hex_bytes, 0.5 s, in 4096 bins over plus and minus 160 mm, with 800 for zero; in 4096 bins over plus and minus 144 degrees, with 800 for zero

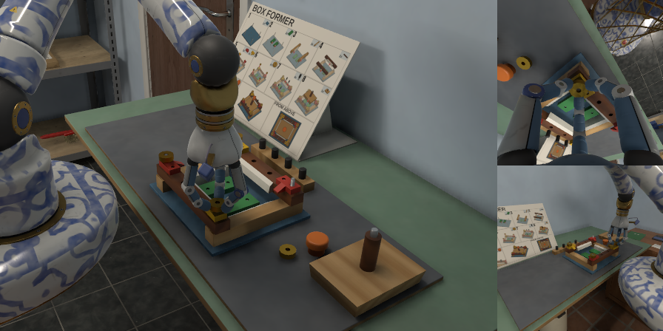R -39 506 731, 1 100 2, -82 0 58, 23, tips 0 -21 146, 15 9 145, -18 8 147. Base. Camera 609, 2 51 86, 100 -3 0

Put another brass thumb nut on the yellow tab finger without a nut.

8077F48037FF8005BBC9080075683A88F86A83976487A847800800800
